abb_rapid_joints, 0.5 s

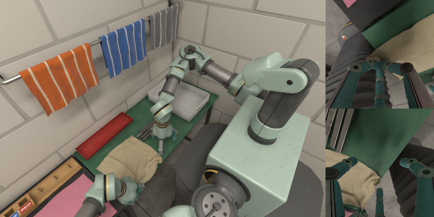R joints 100 12 -110 119 -114 82 82, 364 -2 888, 1 0 -100, -100 0 -1, 101, tips 0 -62 147, 49 29 147, -49 28 147. L joints 98 69 -124 133 -108 59 43, 317 236 849, -5 -37 -93, 100 -2 -4, 0, tips 0 9 144, 5 -3 142, -5 -3 141. Torso joints 347. Base. Camera 49 362 1625, 45 -53 -72, -78 -62 -3
T_ROB_R: MoveAbsJ [99.9,11.6,-110.2,119.0,-114.3,82.3,82.2], vmax, fine, tool0;
T_ROB_R: g_MoveTo 101.4;
T_ROB_R: Set_thumb [0.0,-62.3,146.8];
T_ROB_R: Set_index [49.5,28.6,146.9];
T_ROB_R: Set_middle [-49.1,28.3,146.6];
T_ROB_L: MoveAbsJ [98.2,68.7,-123.7,133.4,-108.4,59.3,43.1], vmax, fine, tool0;
T_ROB_L: g_MoveTo 0.0;
T_ROB_L: Set_thumb [0.0,9.0,143.5];
T_ROB_L: Set_index [5.4,-3.1,142.0];
T_ROB_L: Set_middle [-4.9,-2.8,141.2];
Set_torso [346.9];
Set_base [0.0,0.0,0.0];

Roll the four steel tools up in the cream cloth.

T_ROB_R: MoveAbsJ [100.6,14.8,-111.2,115.1,-112.3,81.6,74.9], vmax, fine, tool0;
T_ROB_R: g_MoveTo 65.1;
T_ROB_R: Set_thumb [0.0,-47.2,146.8];
T_ROB_R: Set_index [30.8,17.6,136.6];
T_ROB_R: Set_middle [-30.1,17.1,135.2];
T_ROB_L: MoveAbsJ [98.2,68.7,-123.7,133.4,-108.4,59.3,43.0], vmax, fine, tool0;
T_ROB_L: g_MoveTo 26.5;
T_ROB_L: Set_thumb [0.0,-14.4,127.0];
T_ROB_L: Set_index [-21.8,12.3,116.8];
T_ROB_L: Set_middle [21.2,12.3,116.7];
